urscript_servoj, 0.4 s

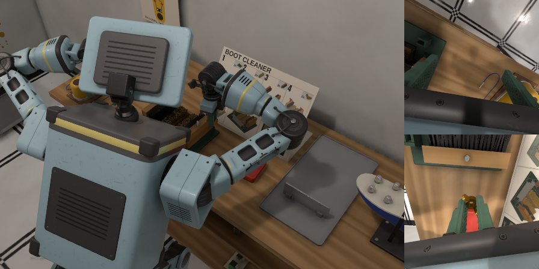R joints 130 38 -79 117 -79 101 -11, 440 -140 915, 1 0 -100, 100 3 1, 17. L joints 152 68 -93 134 -66 99 -112, 359 281 947, -1 0 -100, 0 100 0, 110. Torso joints 289. Base. Camera -525 -587 1955, 62 31 -72, 43 -90 -3
servoj([2.2744, 0.6617, -1.3744, 2.0453, -1.3834, 1.7565, -0.1945]) # right
rq_move(216) # right
servoj([2.6535, 1.1815, -1.6159, 2.3339, -1.1525, 1.7362, -1.9581]) # left
rq_move(0) # left
set_torso([0.289])
set_base([0.000, 0.000, 0.0000])

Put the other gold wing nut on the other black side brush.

servoj([2.2769, 0.5094, -1.3930, 1.9643, -1.3964, 1.7338, -0.2538]) # right
rq_move(255) # right
servoj([2.6543, 1.1816, -1.6152, 2.3345, -1.1514, 1.7358, -1.9575]) # left
